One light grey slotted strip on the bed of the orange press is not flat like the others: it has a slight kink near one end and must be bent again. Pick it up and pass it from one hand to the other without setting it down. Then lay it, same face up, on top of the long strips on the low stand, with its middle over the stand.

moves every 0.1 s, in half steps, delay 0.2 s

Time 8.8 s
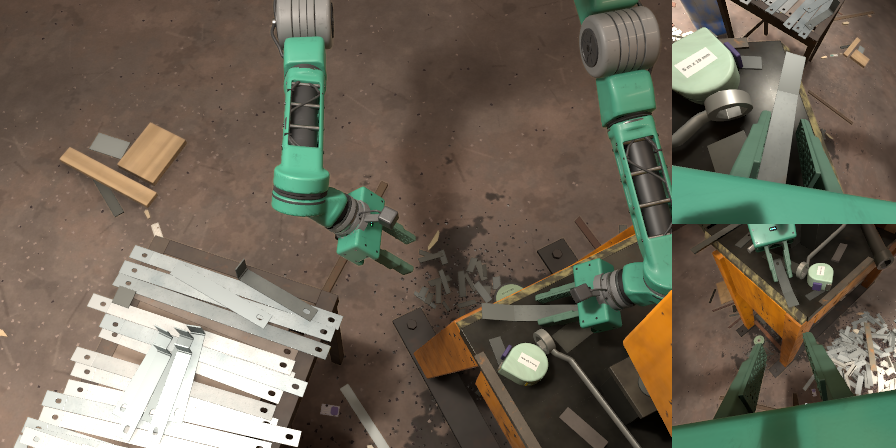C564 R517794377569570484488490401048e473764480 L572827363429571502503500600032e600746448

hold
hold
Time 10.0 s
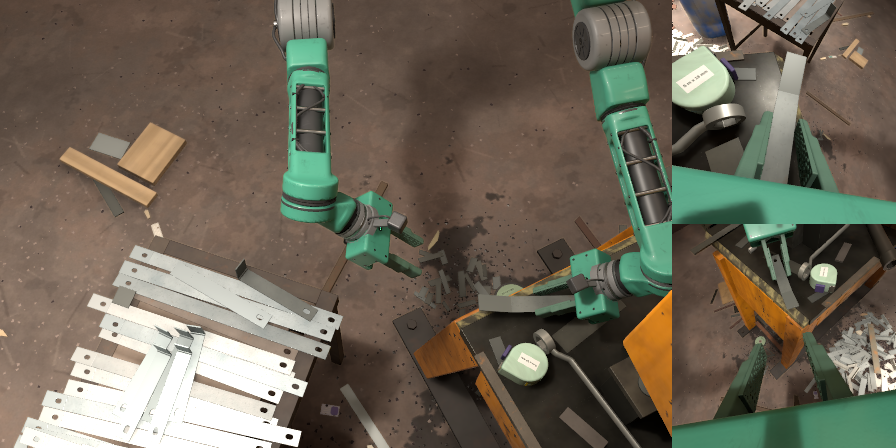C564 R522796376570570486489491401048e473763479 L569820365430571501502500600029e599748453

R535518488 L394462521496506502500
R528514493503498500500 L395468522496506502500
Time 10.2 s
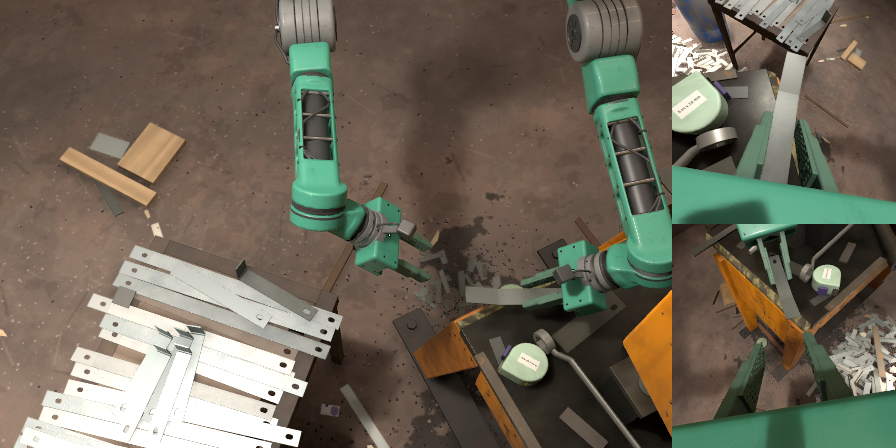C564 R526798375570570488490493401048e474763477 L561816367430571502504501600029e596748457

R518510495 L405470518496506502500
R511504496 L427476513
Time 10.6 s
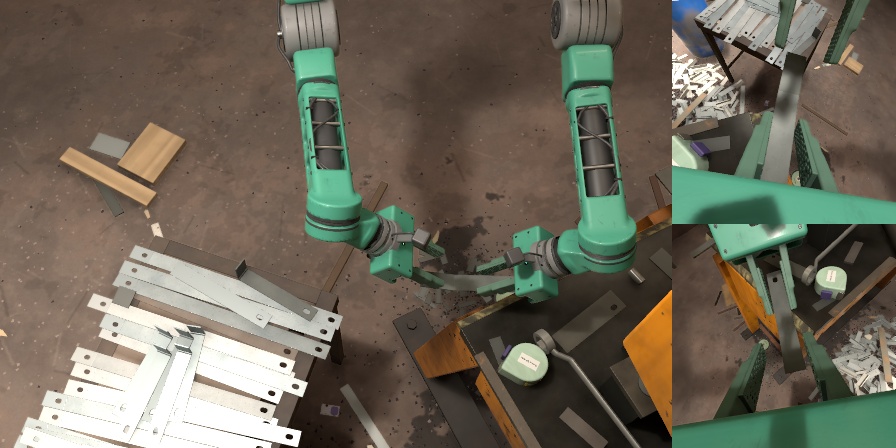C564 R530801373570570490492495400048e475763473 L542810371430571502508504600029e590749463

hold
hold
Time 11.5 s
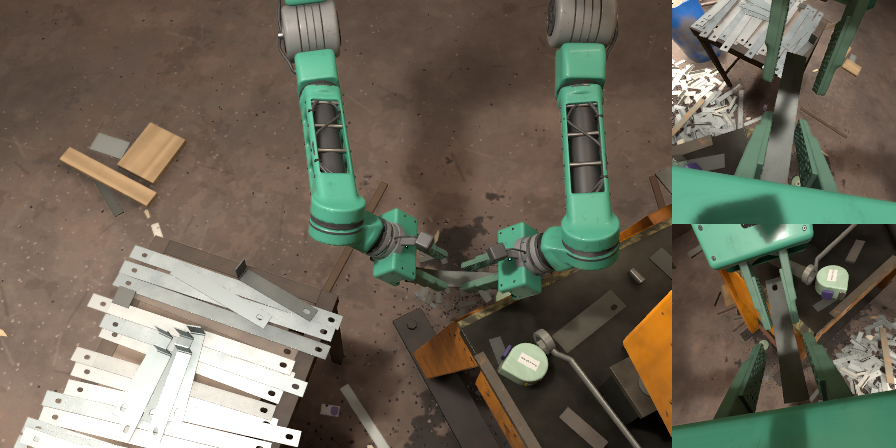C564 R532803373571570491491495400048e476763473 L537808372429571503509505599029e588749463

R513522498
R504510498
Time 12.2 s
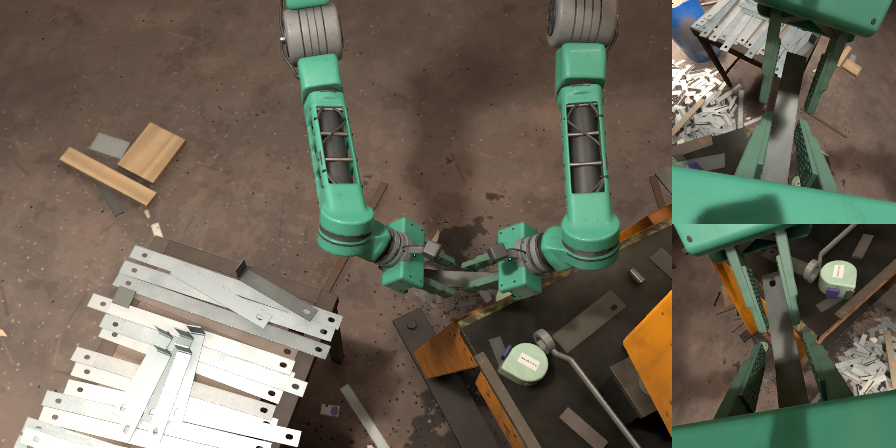C564 R535809372572569491492495400048e476764471 L537808372429571503509505599029e588749463

R500500500500500500460
hold
hold
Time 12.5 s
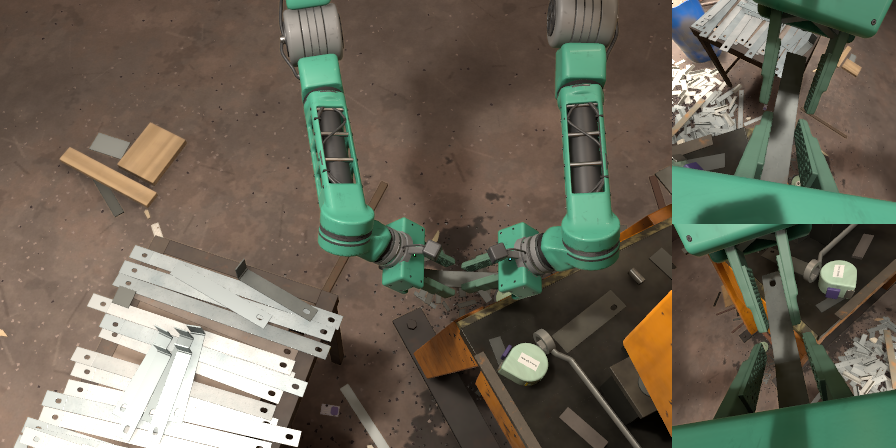C564 R535809372572569491492495400048e476764471 L537808372429571503509505599029e588749463

R500500500500500500460
hold
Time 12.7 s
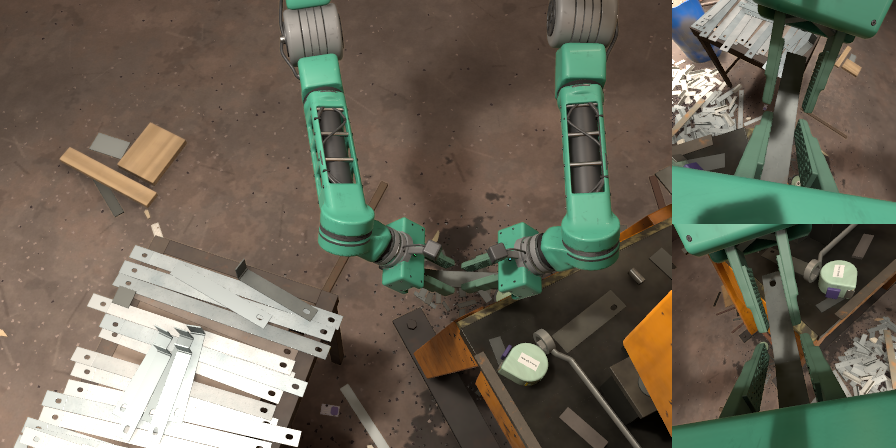C564 R535809372572569491492495400037e476764472 L537808372429571503509505599029e588749463

hold
hold
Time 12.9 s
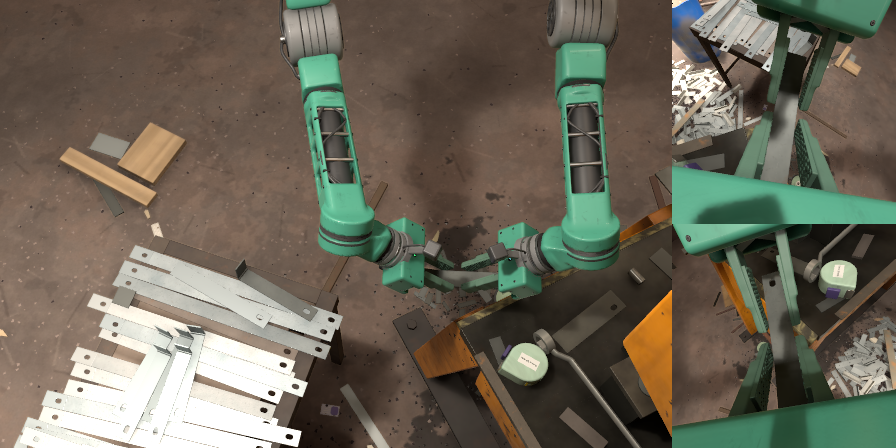C564 R535809372571569491492495400030e476764471 L537808372429571503509505599029e588749463

hold
hold
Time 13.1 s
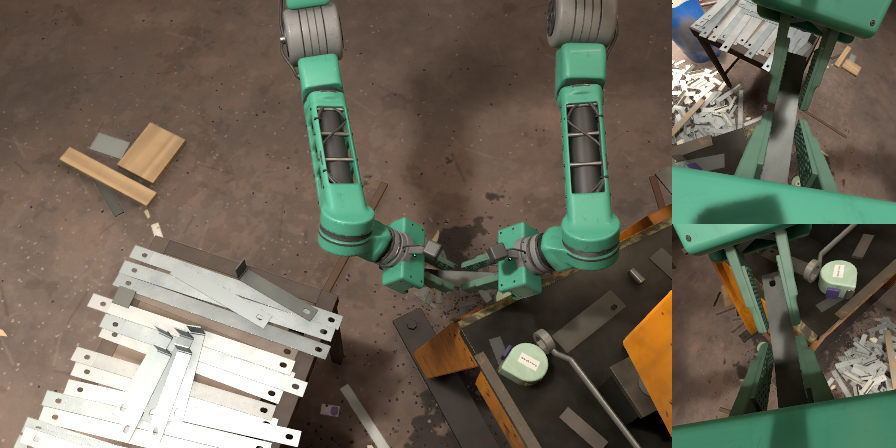C564 R535809372571569491492495400029e476764471 L537808372429571503509505599029e588749463

hold
hold
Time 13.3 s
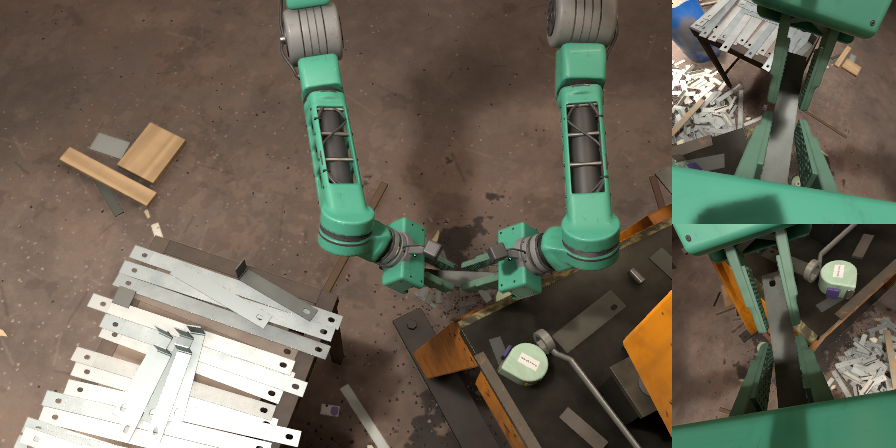C564 R535809372571569491492495400029e476764471 L537808372429571503509505599029e588749463

hold
L500500500500498500519
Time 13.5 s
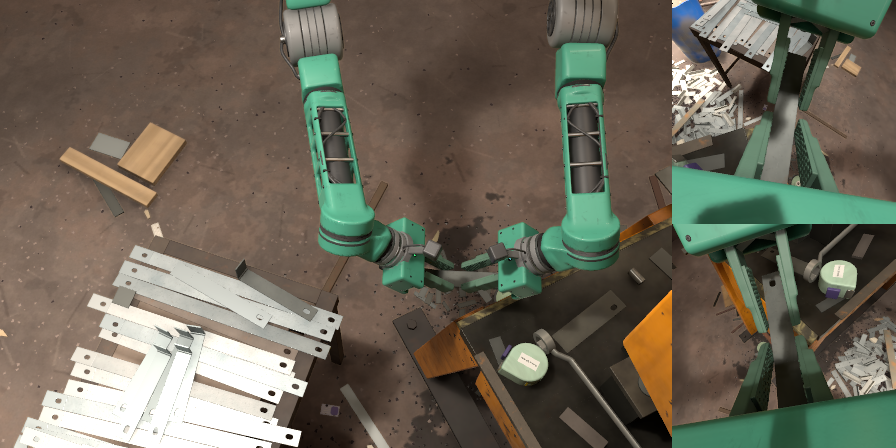C564 R535809372571569491492495400029e476764471 L537808372429571503509505599029e588749463

hold
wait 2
R500498497
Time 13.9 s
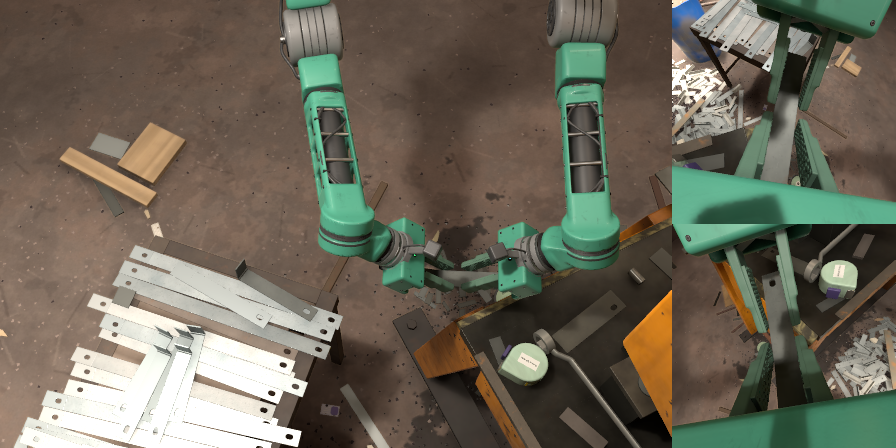C564 R535809372572569491493495400029e476764471 L537808372429571503509505600029e588749464

hold
hold
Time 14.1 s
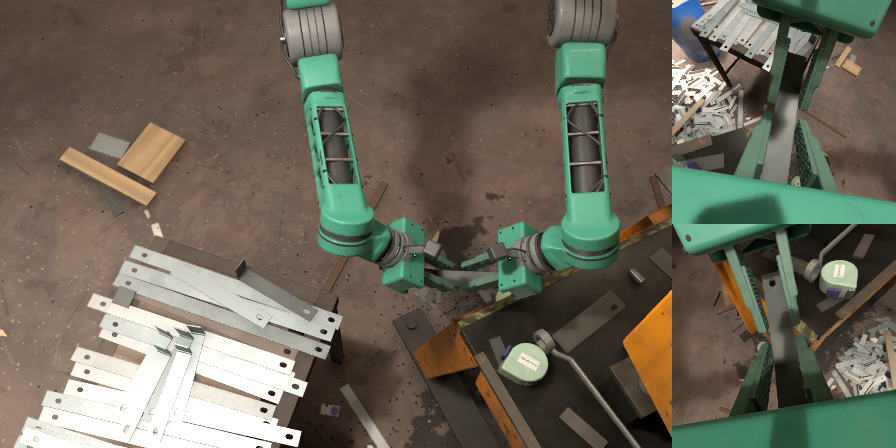C564 R535809372571569491492495400029e476764471 L537808372429571503509505600031e588749464

hold
L500496500
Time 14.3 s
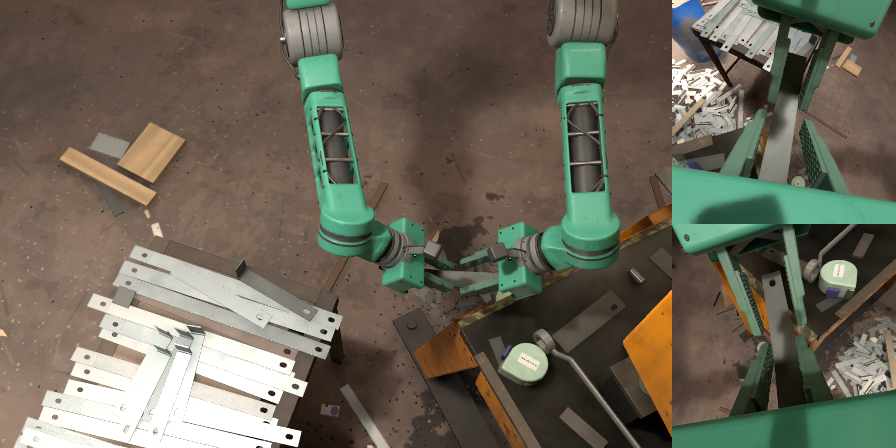C564 R535809372571569491492495400029e476763471 L537808372429571503508505600048e588749464

L503488500
R497500500500502500500 L511474499
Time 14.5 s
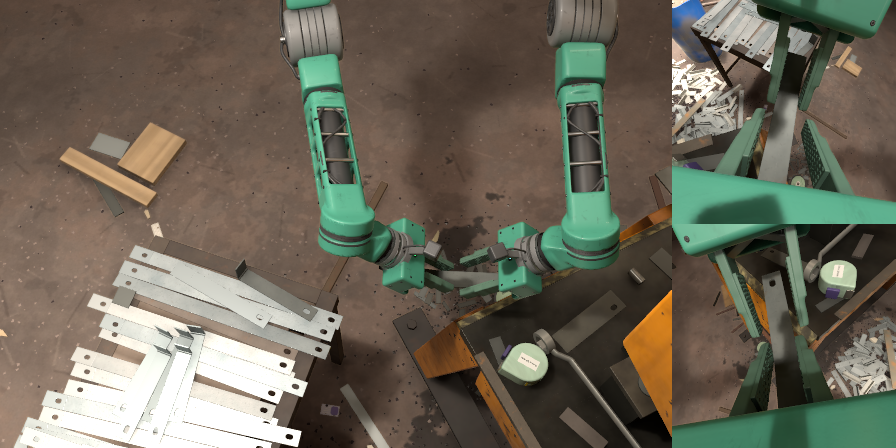C564 R535809372571569491492495400029e476763471 L537808372429571503508505600048e588749464

R491502498 L521460500
R476508495500506500500 L534448501500500500522
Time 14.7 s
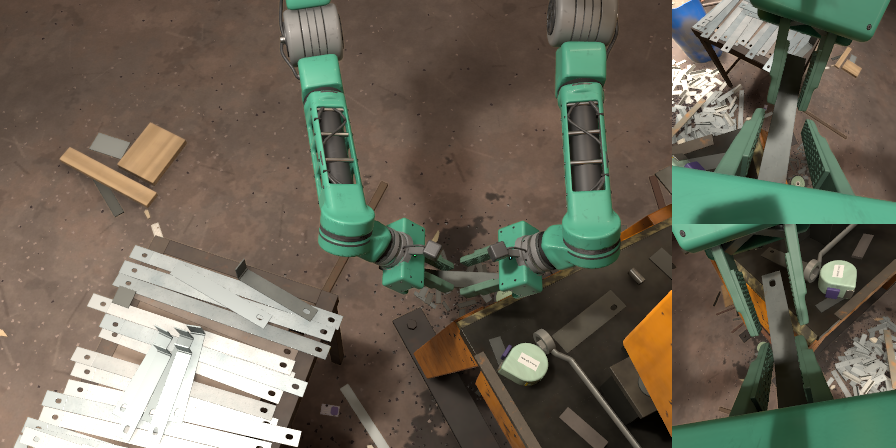C564 R535809372571569491492495400029e476763471 L537807372429571503508505600048e588748464

R451514489500510500500 L547438498
R424522484501518498500 L554438496
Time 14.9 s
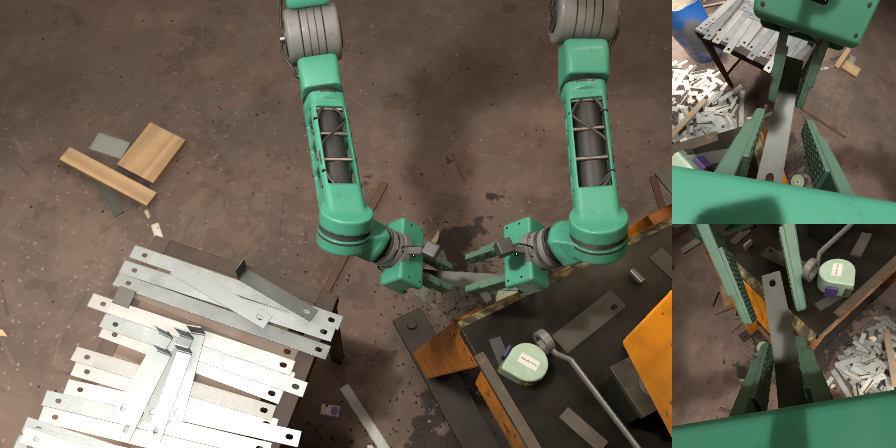C564 R534809372571570490491495401029e476764472 L540803372429571502508505600048e589748464

R401530480501524498500 L554446496
R388536476501526498500e480514517 L541462499
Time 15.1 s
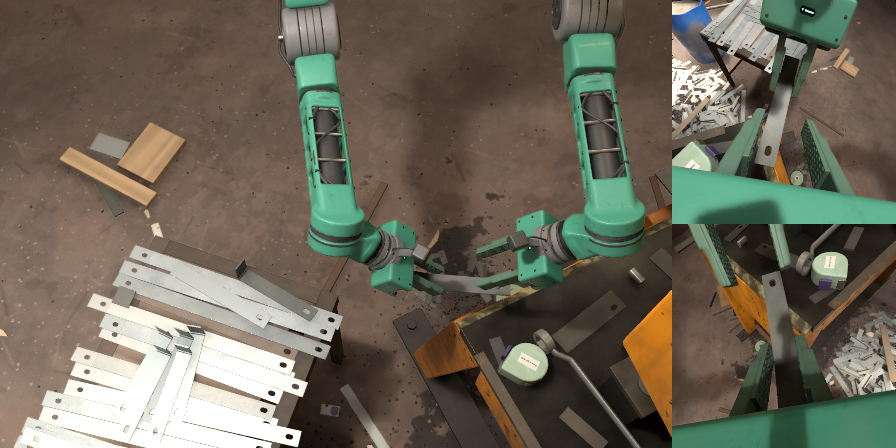C564 R529811371571570487487495401029e475764472 L545797372429571502508505600048e590746465

R382538474500528500500e480514514 L526478501
R383538472502530501500e481512510 L513490501
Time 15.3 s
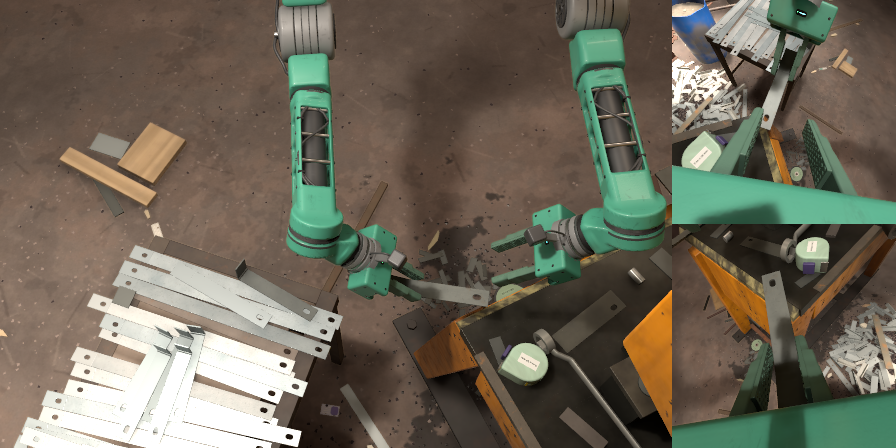C564 R519814369570569482479496402029e474765474 L550792372429571502508505600055e591744465

R383540472502532501500
R383542472502534501500
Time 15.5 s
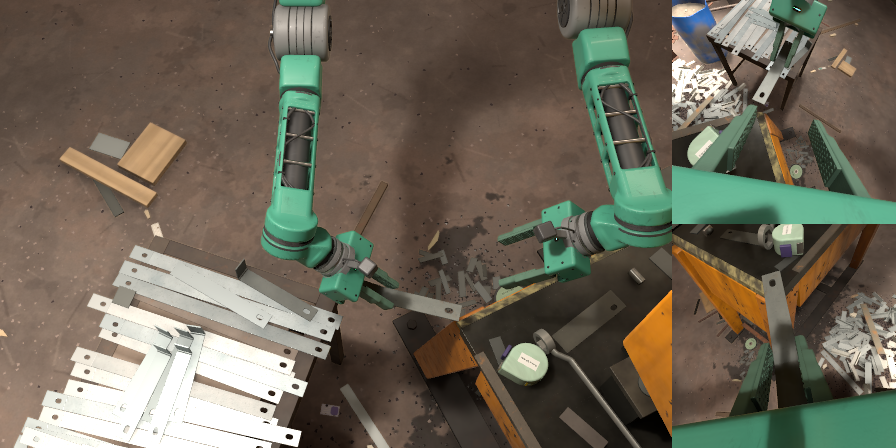C564 R508817366568569476470496405029e472766475 L552790372429571502508505600070e592743465

R382544474502536501500
R382544474502538501500
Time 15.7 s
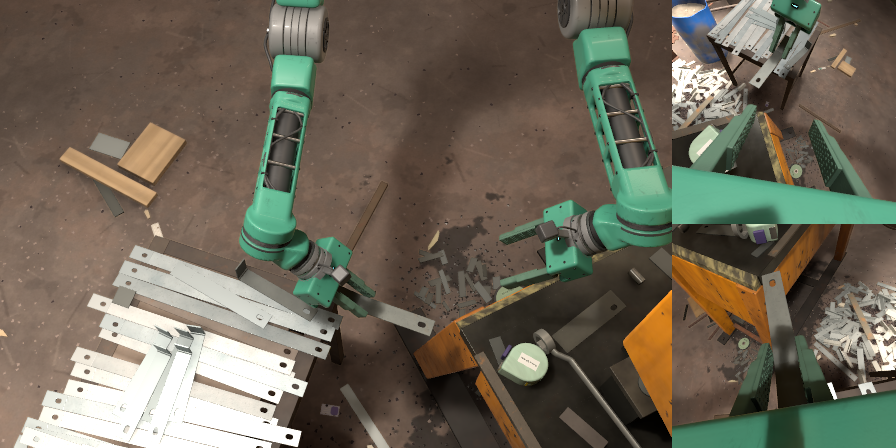C564 R497821363565569469460497408029e470767476 L552789372429571502508505600070e592743465

R385548474503538500500
R388548473503540500500
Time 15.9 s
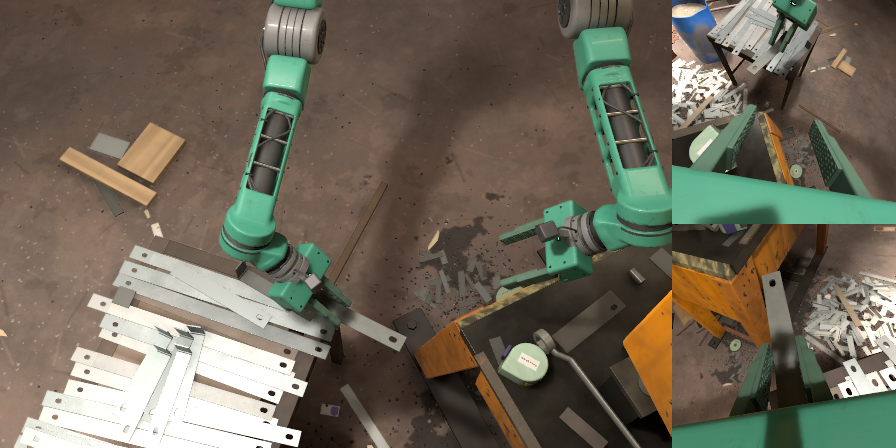C564 R483827360560570461447498415029e467768476 L552789372429571502508505600070e592743465

R395550474502542501500
R399548475502544501500
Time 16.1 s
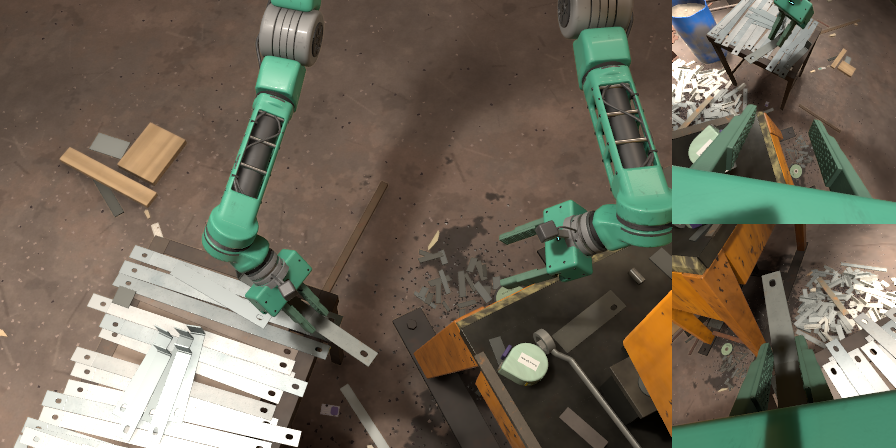C564 R474830358556570456439499421029e466768476 L552789372429571502508505600070e592743465

R408550481502544501500
R418548481502542501500
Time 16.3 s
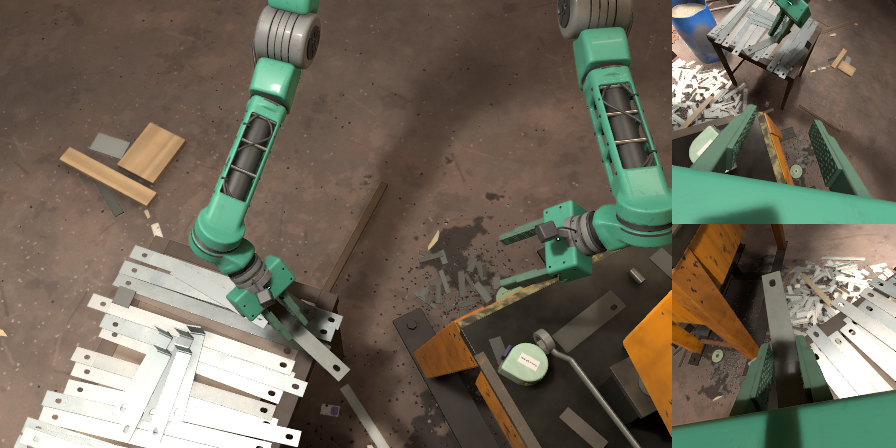C564 R462837356547571447426499433029e464768475 L552789372429571502508505600070e592743465

R428548482502542501500
R437546484502542501500
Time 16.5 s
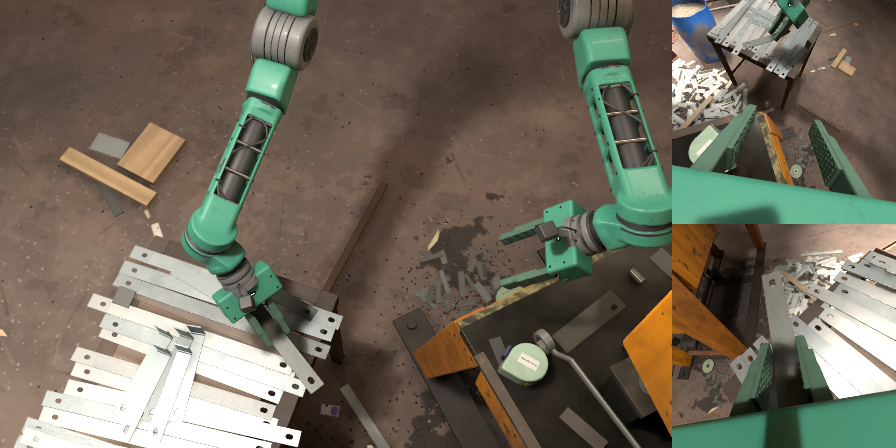C564 R455840354541571443419499441029e464768475 L552789372429571502508505600070e592743465

R450540488500538500500
R464534492500530500500
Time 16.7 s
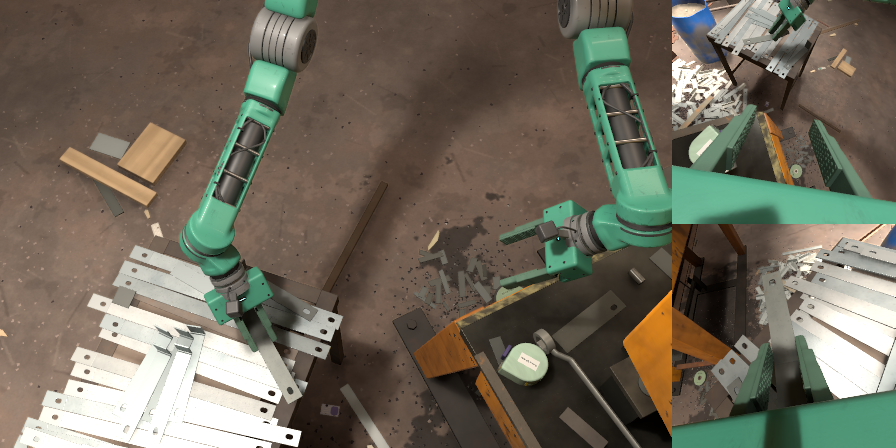C564 R448845353533572438412500453029e463769474 L552789372429571502508505600070e592743465

R478522494500522500500
R490510494500512500500
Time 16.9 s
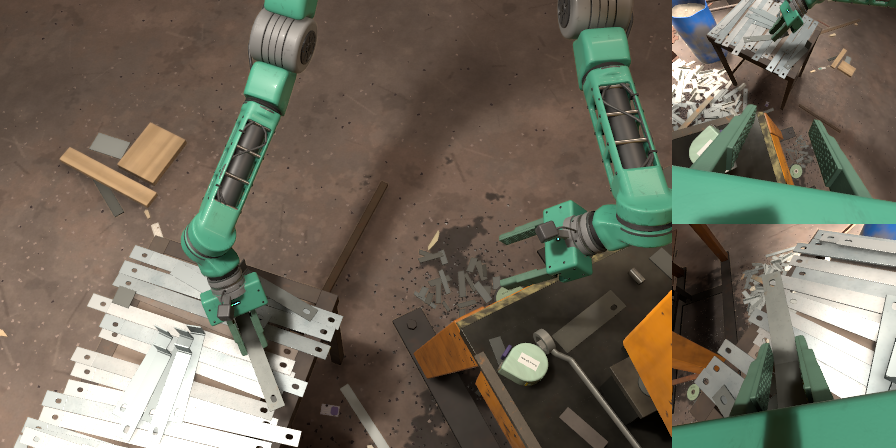C564 R444849352525572435407500464029e463769474 L552789372429571502508505600070e592743465

R497506497
hold
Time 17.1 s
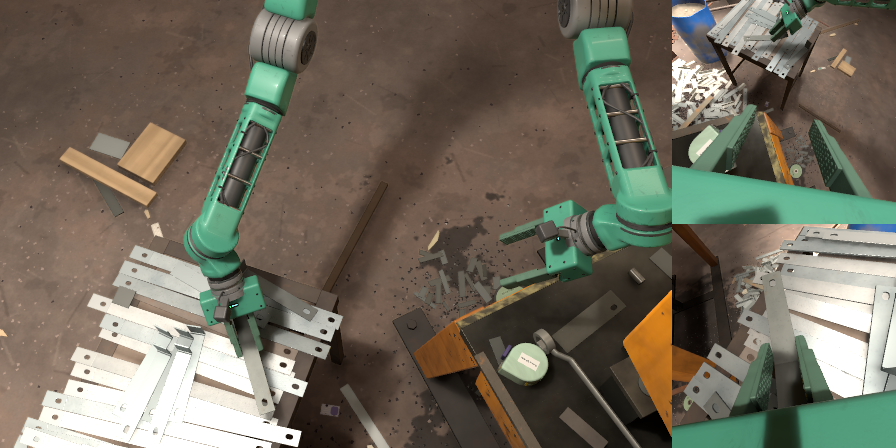C564 R442851351521572434405500470029e463769474 L552789372429571503508505600070e592743465

hold
R500498500
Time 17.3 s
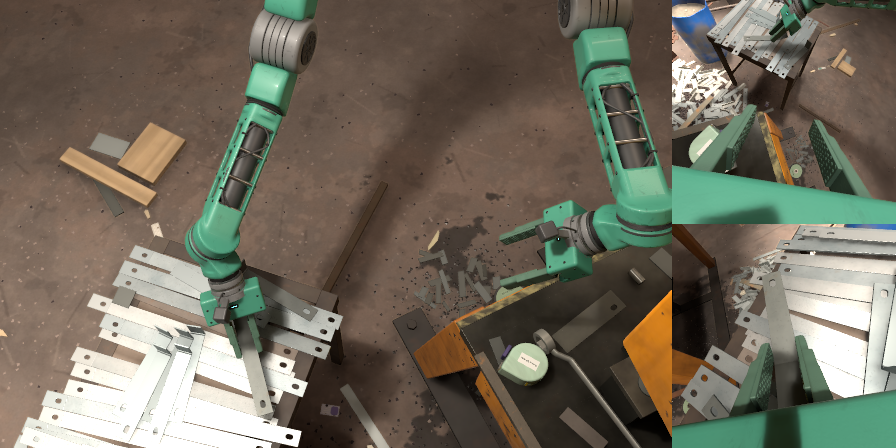C564 R441851351520572433404500471029e463770474 L552789372429571502508505600070e592743465

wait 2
R501498498
R501498498
hold
R498498499
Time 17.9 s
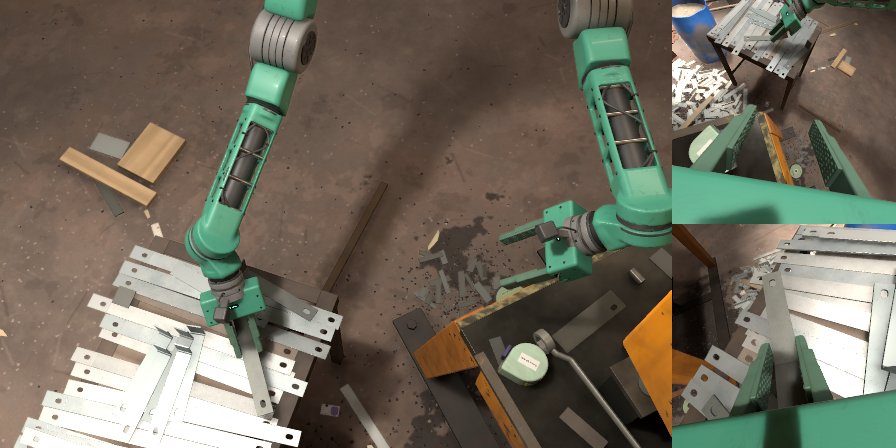C564 R442851351520572433404500471029e463770474 L552789372429571503508505600070e592743465

hold
hold
R503508503
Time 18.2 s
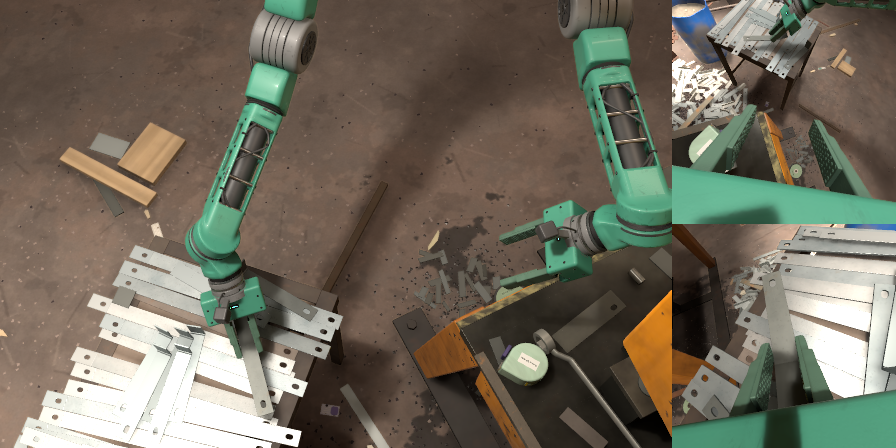C564 R442851351520572433404500471029e463769474 L552789372429571503508505600070e592743465

R505518507502500501500
R506534511
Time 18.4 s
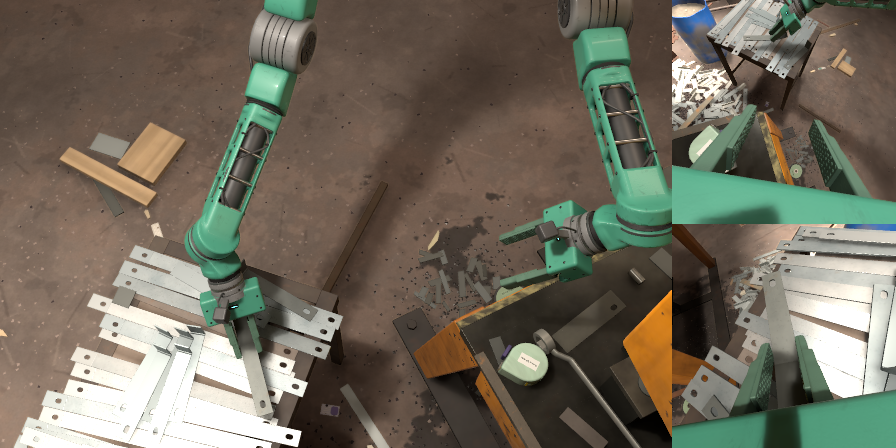C564 R441851351520572433404500471029e463769474 L552789372429571503508505600070e592743465

R505540512
R505540512
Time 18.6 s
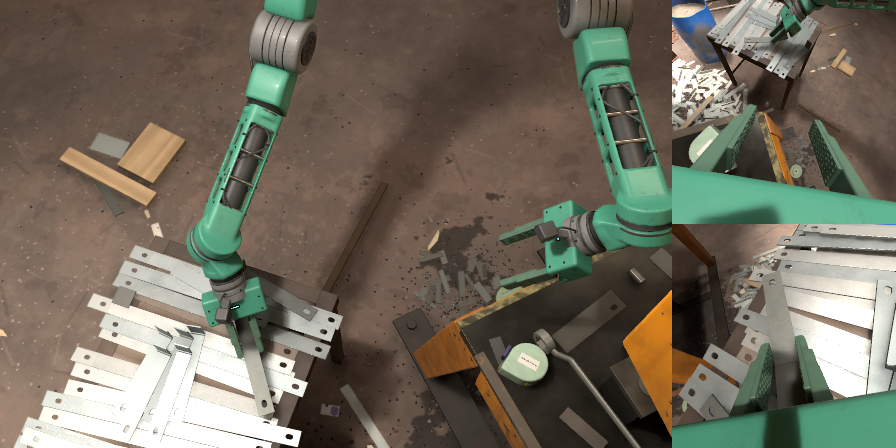C564 R442853352520572434404500471029e463770474 L552789372429571503508505600070e592743465

R503530508500502500500
R500518503
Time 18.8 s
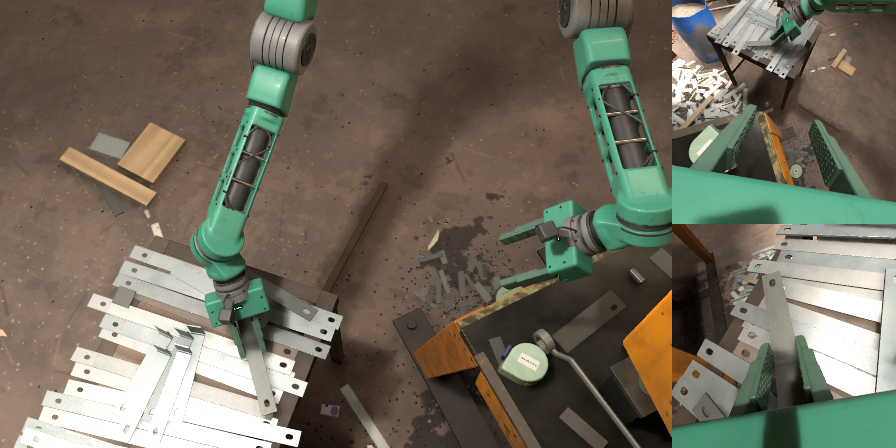C564 R443858353520573434404500471029e463770473 L552789372429571502508505600070e592743465

R500510500
hold
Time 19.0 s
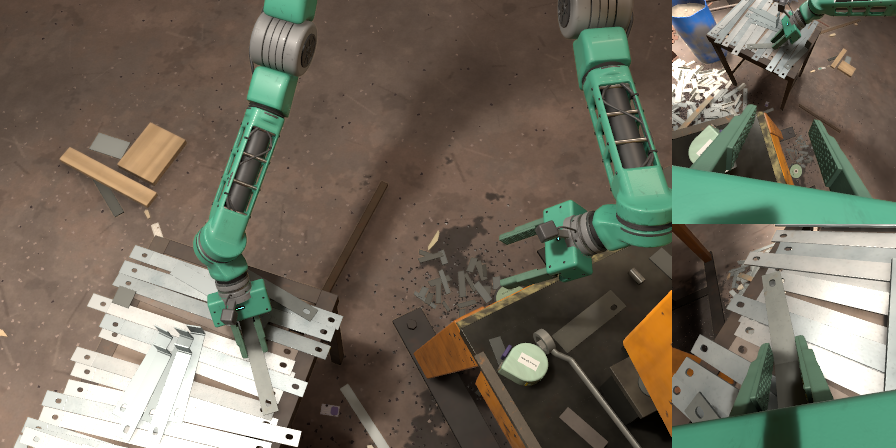C564 R443860354519573434404500472029e463770473 L552789372429571503508505600070e592743465

hold
R500502503501500498510
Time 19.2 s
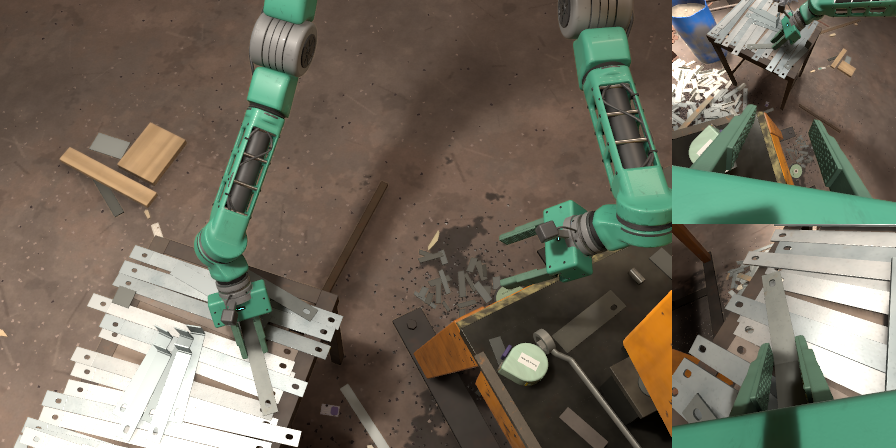C564 R443860353519572434404499472029e463770473 L552789372429571503508505600070e592743465

R500498503501500498513
hold
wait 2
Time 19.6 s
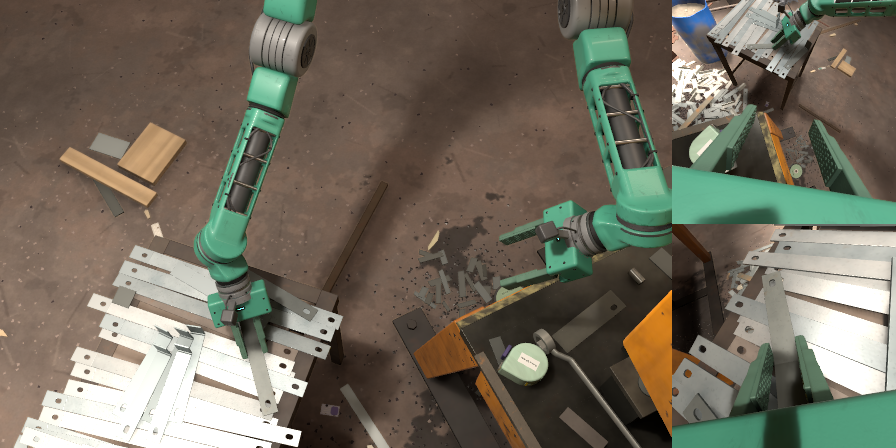C564 R443860353519573434404500472029e463770473 L552789371429571502508505600070e592743465

hold
hold
